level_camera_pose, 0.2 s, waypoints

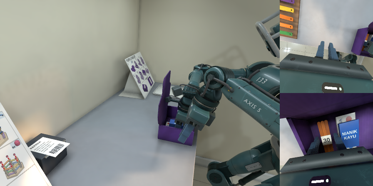R 189 457 741, -20 98 6, 30 0 95, 47. L 150 319 491, -31 95 11, 33 0 94, 15. Base. Camera 480, 2 35 94, 100 -5 0
R547614435480598506530500595047 L538580373469595511533500594015 B500500500

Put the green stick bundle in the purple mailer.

R549606435
